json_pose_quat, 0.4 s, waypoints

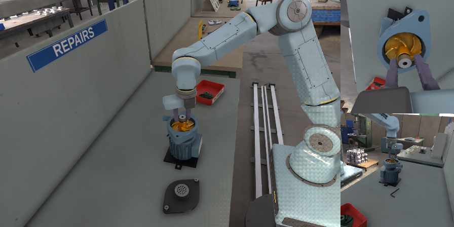R 527 62 189, 0 1 -100, 85 52 1, 31. Camera 388 629 648, 26 -75 -61, -96 -29 -6
{"arm": {"position": [0.527, 0.062, 0.189], "rotation": [0.002, -0.488, -0.873, -0.006], "gripper": 0.031}}

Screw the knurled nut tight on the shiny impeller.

{"arm": {"position": [0.528, 0.065, 0.189], "rotation": [0.004, -0.567, -0.824, -0.006], "gripper": 0.017}}
